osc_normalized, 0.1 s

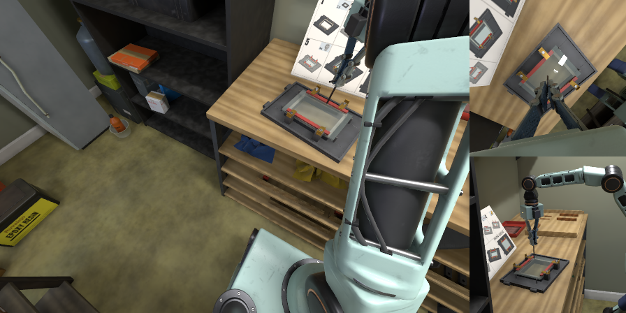R 556 150 1039, 0 0 -100, -67 -74 0, 4. Base. Head 30 58. Camera -21 170 1392, 46 27 -85, 51 -86 0

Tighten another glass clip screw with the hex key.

[-0.033, 0.030, -0.002, 0.000, -0.003, 0.314, 1.00, 0.000, 0.000, 0.000, 0.000, 0.000]
